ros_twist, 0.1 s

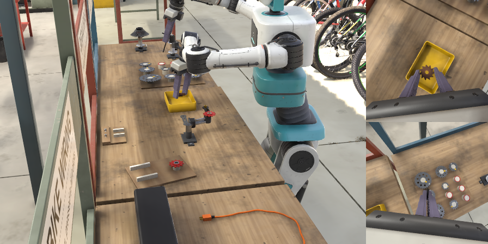R 526 -443 215, 32 -13 -94, -35 -94 2, 4. L 444 -97 64, 18 -16 -97, -65 -76 0, 47. Base. Camera 346 1775 799, 4 -91 -42, -100 -4 -2

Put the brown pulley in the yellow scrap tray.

right_twist: {linear: {x: 0.000, y: 0.000, z: 0.000}, angular: {x: 0.00, y: 0.00, z: 0.00}}
right_gripper: {position: 0.000}
left_twist: {linear: {x: -0.016, y: 0.017, z: -0.070}, angular: {x: 0.00, y: 0.00, z: 0.00}}
left_gripper: {position: 0.037}
cmd_vel: {linear: {x: 0.000, y: 0.000}, angular: {z: 0.00}}
